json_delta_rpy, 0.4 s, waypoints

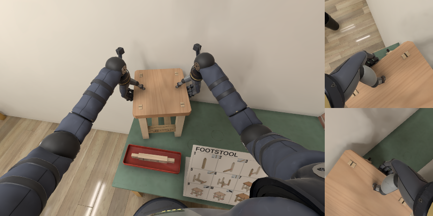R 618 -234 290, 31 63 -71, 6 -76 -65, 39, tips 16 25 124, 21 84 125, 4 75 125, -12 74 122, -28 87 110. L 653 -29 288, 8 -71 -70, -30 -69 66, 39, tips 16 -22 124, 21 -81 125, 4 -70 126, -12 -72 122, -28 -75 109. Base. Head -14 54. Camera 122 -18 843, 58 -14 -80, -24 -97 0

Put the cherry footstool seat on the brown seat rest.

{"right": {"position": {"x": 0.4, "y": 0.0, "z": 9.2}, "rotation": {"roll": -0.8, "pitch": 0.0, "yaw": 0.0}, "grip": 0.24, "thumb": {"thumb_x": 0.0, "thumb_y": 17.5, "thumb_z": -4.1}, "index": {"index_x": -0.1, "index_y": -12.4, "index_z": -0.9}, "middle": {"middle_x": 0.4, "middle_y": -6.5, "middle_z": -1.8}, "ring": {"ring_x": 0.1, "ring_y": -1.7, "ring_z": -1.0}, "little": {"little_x": -0.1, "little_y": 1.6, "little_z": -0.2}}, "left": {"position": {"x": 0.1, "y": 0.2, "z": 9.1}, "rotation": {"roll": 0.8, "pitch": -0.2, "yaw": 0.1}, "grip": 0.24, "thumb": {"thumb_x": 0.7, "thumb_y": -20.2, "thumb_z": -4.9}, "index": {"index_x": 0.0, "index_y": 9.8, "index_z": -0.7}, "middle": {"middle_x": 0.3, "middle_y": 6.9, "middle_z": -2.1}, "ring": {"ring_x": 0.0, "ring_y": 0.1, "ring_z": 0.0}, "little": {"little_x": 0.2, "little_y": 2.2, "little_z": 0.0}}, "base": {"forward": 0.0, "left": -0.1, "turn_left": 0.0}}
